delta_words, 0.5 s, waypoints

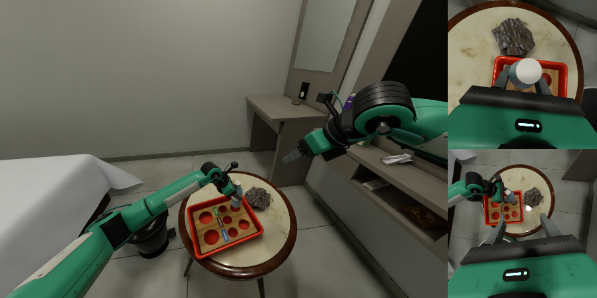R 219 250 361, -24 83 51, 90 0 43, 76. L 66 570 507, 58 80 18, 30 0 -96, 51. Base. Head 0 32. Camera 1183, 0 53 85, 100 0 0

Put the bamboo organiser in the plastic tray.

R tipaway 0 L left 4 down 6 away 2 tipaway 0 close 10 B500500500
